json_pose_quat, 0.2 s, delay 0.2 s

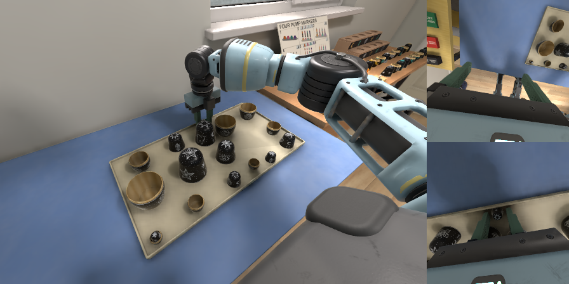R 672 -284 19, 0 0 -100, 8 -100 0, 36. L 445 221 325, 0 0 -100, 0 -100 0, 110. Base. Head -34 45. Camera 255 -45 397, 59 -39 -71, -56 -83 0
{"right": {"position": [0.672, -0.284, 0.019], "rotation": [0.000, -0.999, -0.039, 0.000], "gripper": 0.036}, "left": {"position": [0.445, 0.221, 0.325], "rotation": [0.000, -1.000, 0.000, 0.000], "gripper": 0.110}, "base": [0.000, 0.000, 0.000], "head": [-0.591, 0.786]}

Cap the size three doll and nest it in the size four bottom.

{"right": {"gripper": 0.012}}
